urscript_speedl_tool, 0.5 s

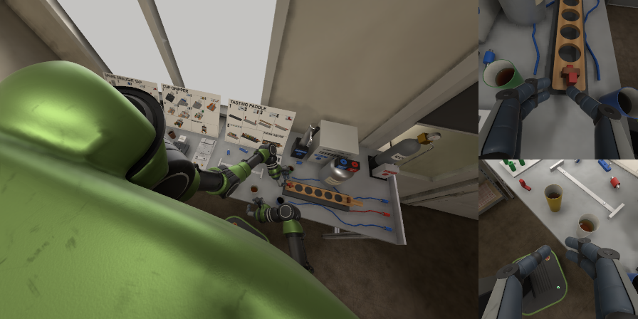R 69 865 167, -35 79 50, 80 -2 60, 21, tips 0 -20 146, 12 19 147, -12 18 146. L 275 913 318, 64 74 -18, -27 0 -96, 24, tips 0 21 146, 12 -20 147, -12 -20 147. Base. Camera 990, 0 89 45, 100 0 0

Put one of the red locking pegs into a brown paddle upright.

speedl(in_tool([0.000, 0.000, 0.000, 0.00, 0.00, 0.00]), a=5) # right
rq_move(211) # right
set_thumb([0.000, 0.000, 0.000]) # right
set_index([0.000, 0.000, 0.000]) # right
set_middle([0.000, 0.000, 0.000]) # right
speedl(in_tool([0.019, 0.000, -0.035, 0.00, 0.00, 0.00]), a=5) # left
rq_move(207) # left
set_thumb([0.000, 0.000, 0.000]) # left
set_index([0.000, 0.000, 0.000]) # left
set_middle([0.000, 0.000, 0.000]) # left
set_base([0.000, 0.000, 0.000])
